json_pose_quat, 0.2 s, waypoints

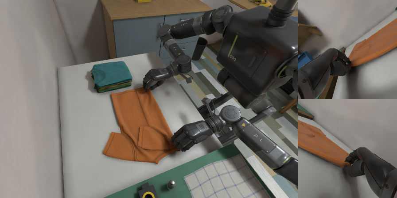R 469 -137 788, 55 -1 -84, 84 -1 55, 0, tips 16 43 122, 21 58 125, 4 56 124, -13 53 121, -27 55 109. L 469 165 788, 55 -1 -84, -84 1 -55, 0, tips 18 -48 122, 23 -61 127, 3 -55 125, -12 -50 122, -27 -52 109. Base. Camera 714 350 1364, -30 -57 -77, -92 38 7
{"right": {"position": [0.469, -0.137, 0.788], "rotation": [0.203, 0.681, 0.675, 0.199], "gripper": 0.000, "thumb": [0.016, 0.043, 0.122], "index": [0.021, 0.058, 0.125], "middle": [0.004, 0.056, 0.124], "ring": [-0.013, 0.053, 0.121], "little": [-0.027, 0.055, 0.109]}, "left": {"position": [0.469, 0.165, 0.788], "rotation": [0.201, -0.675, 0.680, -0.203], "gripper": 0.000, "thumb": [0.018, -0.048, 0.122], "index": [0.023, -0.061, 0.127], "middle": [0.003, -0.055, 0.125], "ring": [-0.012, -0.050, 0.122], "little": [-0.027, -0.052, 0.109]}, "base": [0.000, 0.000, 0.000]}

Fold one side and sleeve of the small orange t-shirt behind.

{"right": {"position": [0.467, -0.137, 0.787], "rotation": [0.203, 0.681, 0.675, 0.200], "thumb": [0.017, 0.052, 0.119], "index": [0.020, 0.050, 0.122], "middle": [0.004, 0.055, 0.123], "ring": [-0.013, 0.053, 0.122], "little": [-0.027, 0.056, 0.109]}, "left": {"position": [0.467, 0.165, 0.786], "thumb": [0.017, -0.058, 0.118], "index": [0.021, -0.046, 0.122], "middle": [0.004, -0.051, 0.123], "ring": [-0.012, -0.051, 0.122], "little": [-0.027, -0.053, 0.109]}}
